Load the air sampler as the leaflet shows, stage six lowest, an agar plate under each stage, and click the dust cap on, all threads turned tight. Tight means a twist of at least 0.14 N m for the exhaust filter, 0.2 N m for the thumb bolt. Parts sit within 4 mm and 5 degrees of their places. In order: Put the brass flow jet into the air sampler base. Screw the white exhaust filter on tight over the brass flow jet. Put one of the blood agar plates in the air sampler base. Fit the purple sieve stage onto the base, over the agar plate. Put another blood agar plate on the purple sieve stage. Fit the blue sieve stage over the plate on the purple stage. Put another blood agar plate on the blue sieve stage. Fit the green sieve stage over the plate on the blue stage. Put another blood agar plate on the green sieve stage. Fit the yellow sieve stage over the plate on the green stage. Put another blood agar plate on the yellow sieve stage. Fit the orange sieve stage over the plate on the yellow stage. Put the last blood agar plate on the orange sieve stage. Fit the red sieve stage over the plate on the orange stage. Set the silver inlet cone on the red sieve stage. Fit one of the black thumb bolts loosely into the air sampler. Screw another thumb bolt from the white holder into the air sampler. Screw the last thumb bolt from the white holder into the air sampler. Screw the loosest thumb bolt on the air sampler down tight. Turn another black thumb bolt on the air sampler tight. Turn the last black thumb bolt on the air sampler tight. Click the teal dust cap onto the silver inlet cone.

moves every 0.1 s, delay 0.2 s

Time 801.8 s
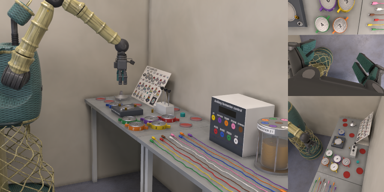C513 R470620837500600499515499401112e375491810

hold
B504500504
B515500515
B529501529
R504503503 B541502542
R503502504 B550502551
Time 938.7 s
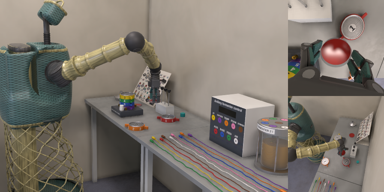C513 R523660897501600499514499401086e490550793

R459484531e496483524
R459487531e497485527
R459490531e497485529
R461492529e496487530
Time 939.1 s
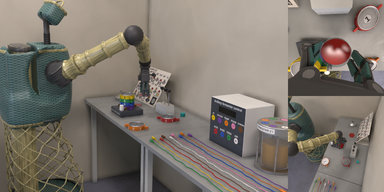C513 R505652910501600499514499401086e488542803

R465495525e497490526
R473497520
R482499514
R489500509
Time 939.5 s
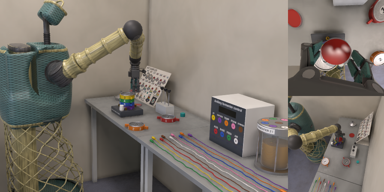C513 R488649923501600499514499401086e486536816

R494500504
hold
R500499500
hold
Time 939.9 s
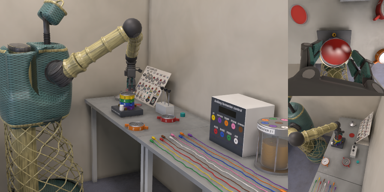C513 R482649928501600499514499401086e485533822

hold
hold
R500500500
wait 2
R492501499
R485503498e499499501
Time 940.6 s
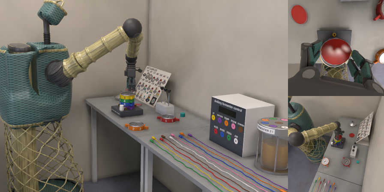C513 R482649928500600499514499401086e485534821

R483505498
R486508498
R492510499
R497511500
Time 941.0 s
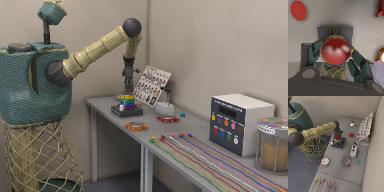C513 R477650927500600499514499401086e485533822

R500510500
R500507500
R500503500
hold
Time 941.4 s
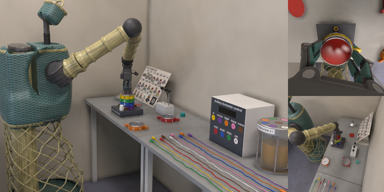C513 R475655927500600499514499401086e485534824

hold
R500501500500500500510
hold
hold
